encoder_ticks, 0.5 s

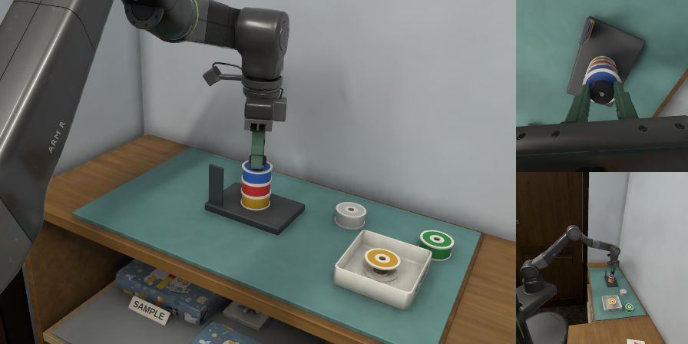R joints 45 56 48 0 75 73, 483 -520 901, 0 0 -100, 88 -48 0, 31. Torso joints 407. Base. Camera -321 -124 1311, 80 -40 -44, -42 -91 5
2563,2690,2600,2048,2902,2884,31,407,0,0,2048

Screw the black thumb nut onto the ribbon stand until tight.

2563,2691,2599,2049,2902,3603,0,407,0,0,2048
